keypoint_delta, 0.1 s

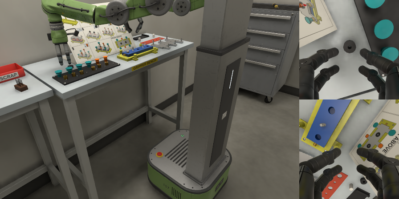R -102 281 1303, 0 100 0, -99 0 14, 27, tips 18 -21 146, 18 22 147, -18 22 147, -18 -22 147. L -425 351 990, 0 100 0, 37 0 -93, 37, tips 18 26 147, 18 -27 147, -18 -26 147, -18 27 147. Base. Camera 1258, -1 51 86, 100 2 0

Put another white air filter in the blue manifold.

R510501565503500497496499507t500500500i500500500m500500500r500500500 L500500500498500504502500496i500500500m500500500r500500500 B500500500
